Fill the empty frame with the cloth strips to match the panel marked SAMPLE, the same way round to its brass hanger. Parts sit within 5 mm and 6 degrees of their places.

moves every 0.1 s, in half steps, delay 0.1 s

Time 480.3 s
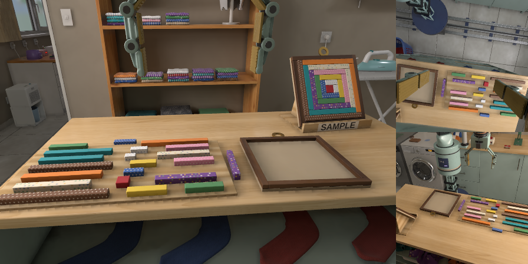C523 R504516359500600500400500492176e573356301

hold
R504500502
R510498507
R533496523504504500500
R563492543509508500500
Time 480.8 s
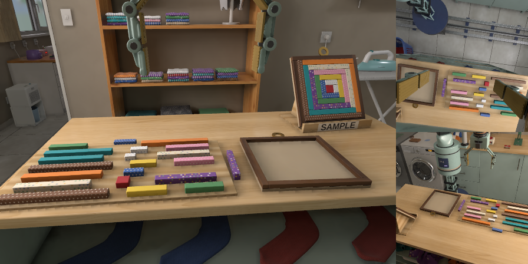C523 R507516361500600501400500493176e575355301

R588490557511508501500
R598488567513508502500
R602488569514510498500
R602486569515512496500
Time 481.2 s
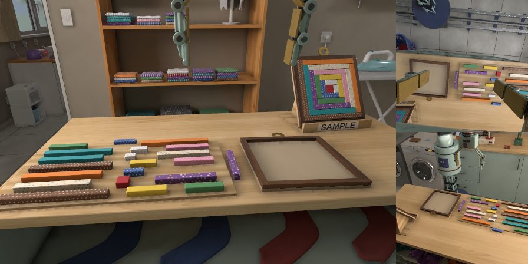C523 R527514374499600509400499500176e588350303

R602486569515510496500
R604488570515510496500
R602486569516510495500
R602488569516512495500
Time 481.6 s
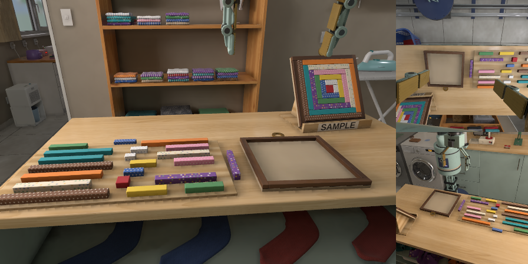C523 R549511389500598518400498507176e599347304

R602488569516512495500
R604488570516510495500
R602486569517510493500
R602486569517512493500
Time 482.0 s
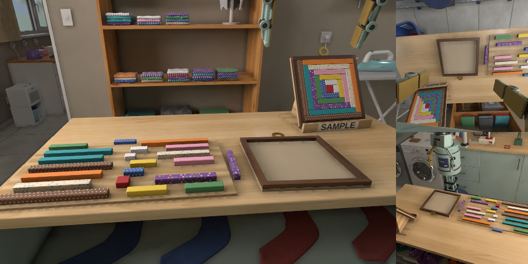C523 R571508404502596527401498514176e609345306

R602488569517512493500
R604488570516512495500
R604486570514512494500
R604486570515510492500
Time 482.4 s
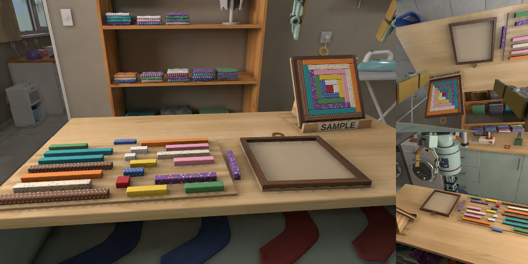C523 R593506419506593536403498522176e618345310

R592488562515510492500
R577490552514510494500
R552492535510506494500
R526496520507504495500
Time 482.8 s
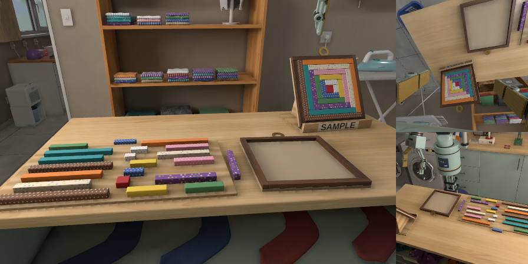C523 R609504430510590542404499527176e623345313

R510498507
R504498502
hold
hold
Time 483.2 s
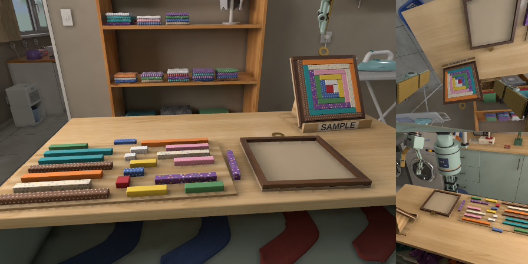C523 R611504431512589543404500528176e623345313

R497500501501500498460
R492502498500500500460
R480504495497498501460
R452510485496496500500
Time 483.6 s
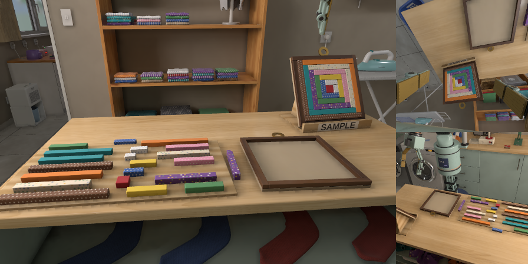C523 R609504430512589543404500528166e622346313

R420520473493492501460
R396528466492492503460
R390532465489490504460
R386538463489490504460
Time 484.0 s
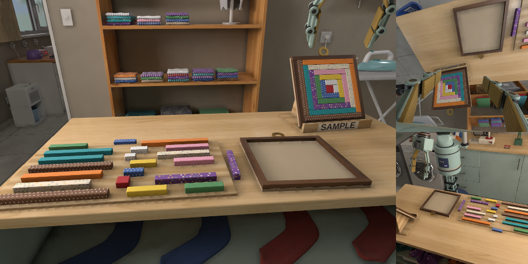C523 R589509424510592539403501522108e613348314

R386540463489488504460
R387542461488488505460
R385544462488488505462
R384546464488488505500
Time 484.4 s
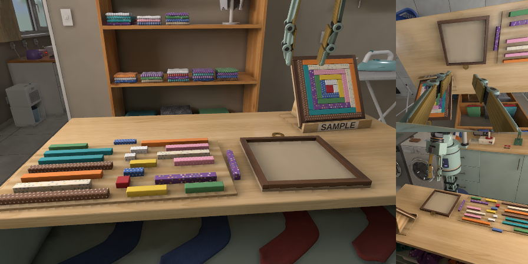C523 R565518416506594533401501515051e600353318

R385548462488490505500
R388548464488490505500
R386550463488488505500
R386550463488488505500
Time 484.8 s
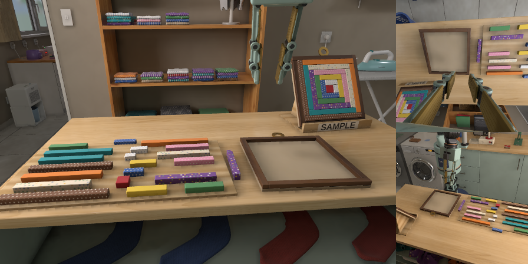C523 R540528408504597526400502508042e585360321

R387550461488488505500
R386552463488488505500
R386552463489490504500
R386554463489490504500
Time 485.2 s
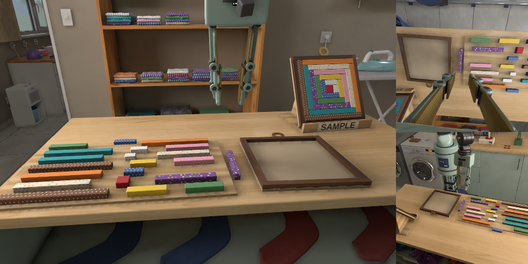C523 R516539400502598519400502500042e570371324

R385556462488488505500
R384556464488488505500
R386554465489490504500
R386556463489490504500
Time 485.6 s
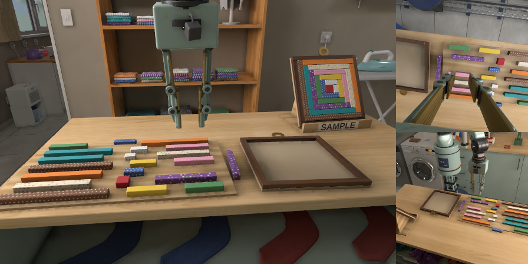C523 R492550392502599511400503493042e553384326

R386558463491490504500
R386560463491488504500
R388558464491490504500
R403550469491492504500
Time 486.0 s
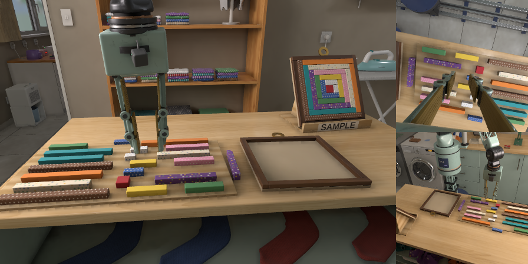C523 R468563384502600504401503485042e536401326

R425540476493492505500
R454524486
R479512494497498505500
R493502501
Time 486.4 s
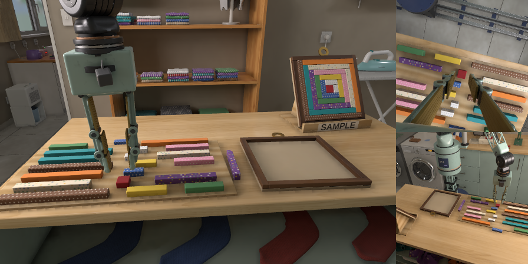C523 R457569380502600500402502482042e529410326

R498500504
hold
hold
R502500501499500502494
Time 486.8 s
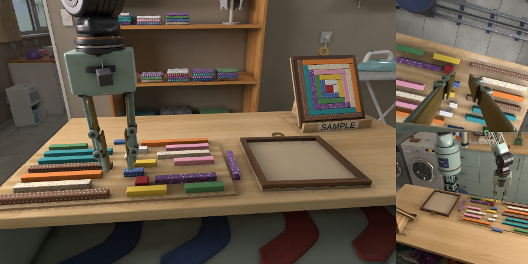C523 R457569380500600500402500482042e530409326

R507502499500502500500
R519504498500506500500
R544512497500514500500
R565518499500518500500
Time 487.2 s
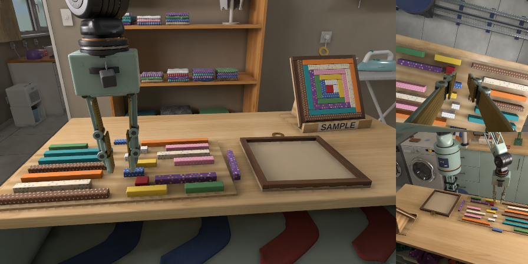C523 R462570380500600500401500487036e532407327

R552514499500514500500
R526506497500508500500
hold
hold
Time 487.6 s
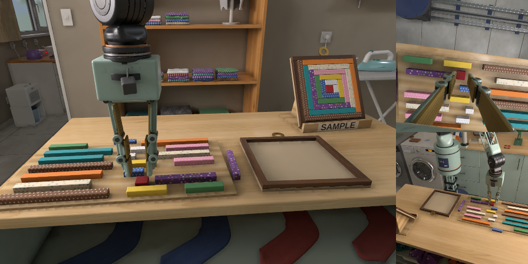C523 R469572380499600500400499494036e535404328

R500502500
R500502500
hold
R500504500
